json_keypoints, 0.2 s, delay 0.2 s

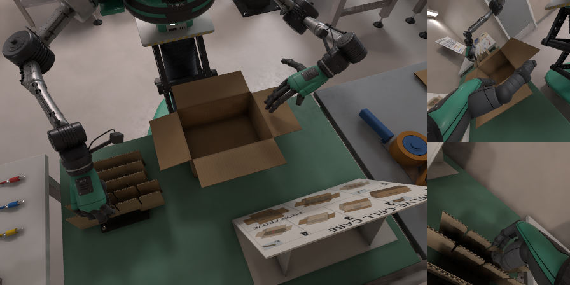R 655 -337 97, 5 0 -100, 100 1 5, 5, tips 15 36 124, 24 56 126, 6 56 125, -10 40 66, -22 39 60. L 493 248 136, 0 -13 -99, 0 99 -13, 66, tips 115 -41 51, 23 -120 117, 4 -123 122, -14 -121 116, -17 -40 55. Base. Camera 965 -134 812, -50 15 -85, 30 95 -1
{"right": {"points": [648.7, -336.9, 216.8, 642.5, -337.3, 96.3, 667.4, -337.1, 97.6], "thumb": [15.3, 35.9, 124.0], "index": [23.8, 55.7, 125.5], "middle": [6.1, 55.9, 125.3], "ring": [-9.8, 40.5, 66.3], "little": [-21.7, 39.4, 59.8]}, "left": {"points": [493.4, 264.2, 255.2, 492.8, 290.5, 130.5, 493.3, 205.5, 142.1], "thumb": [115.3, -41.0, 50.5], "index": [22.7, -120.2, 117.4], "middle": [4.1, -123.3, 122.2], "ring": [-14.0, -120.7, 116.4], "little": [-16.9, -39.6, 54.7]}, "base": [0.0, 0.0, 0.000]}

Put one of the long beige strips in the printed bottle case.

{"right": {"points": [648.7, -337.0, 216.8, 644.9, -337.3, 96.4, 664.9, -337.1, 97.4], "thumb": [15.3, 40.7, 124.1], "index": [23.8, 50.7, 125.5], "middle": [6.2, 52.0, 124.5], "ring": [-9.8, 40.5, 65.3], "little": [-21.5, 39.4, 59.9]}, "left": {"points": [493.5, 264.2, 255.2, 492.9, 290.5, 130.5, 493.3, 205.5, 142.1], "thumb": [115.4, -40.9, 50.5], "index": [22.4, -120.4, 117.2], "middle": [4.2, -123.5, 122.1], "ring": [-13.9, -120.7, 116.3], "little": [-16.8, -39.3, 55.0]}, "base": [0.0, 0.1, 0.000]}
